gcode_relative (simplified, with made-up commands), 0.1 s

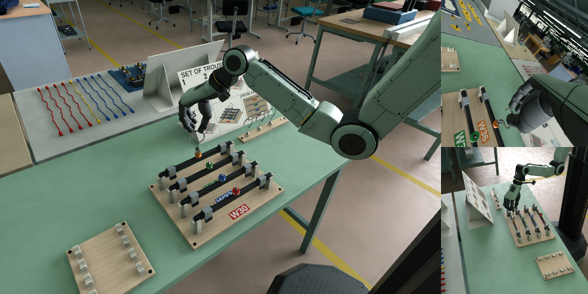R 636 79 209, 0 -1 -100, 95 31 0, 14, tips 19 40 148, 27 72 150, 5 73 150, -16 74 145. Base. Camera 177 621 709, 43 -64 -63, -82 -57 2

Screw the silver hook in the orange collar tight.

G91 G1 X-0.9 Y0.0 Z-0.2 A-0.1 B0.0 C6.9 S14.2
